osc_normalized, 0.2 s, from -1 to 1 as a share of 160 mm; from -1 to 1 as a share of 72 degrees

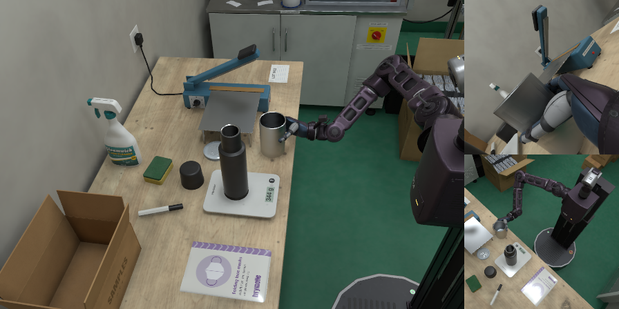R 509 -307 982, 81 59 0, 59 -81 1, 76, tips 13 -12 102, 17 77 106, 3 77 106, -10 77 102, -23 76 91. Camera 396 711 1916, 17 -68 -71, -98 -17 -7

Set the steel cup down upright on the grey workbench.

[0.000, 0.000, 0.000, 0.000, 0.000, 0.000, -0.53, -0.001, -0.006, 0.000, 0.001, 0.008, -0.002, 0.000, 0.000, 0.000, 0.000, 0.000, 0.000, 0.000, 0.000, 0.000]
